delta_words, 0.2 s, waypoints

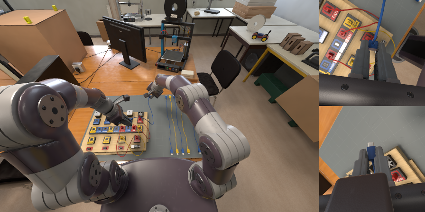R -62 585 554, -35 88 32, 76 47 -46, 14. L -166 527 302, 38 92 5, 40 -11 -91, 14. Base. Camera 763, 0 79 62, 100 0 0

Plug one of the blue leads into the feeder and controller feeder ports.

R left 7 up 57 near 49 tipnear 10 cw 12 tipleft 8 close 14 L left 32 up 22 away 45 tipaway 9 cw 7 tipleft 3 close 14 B500500500
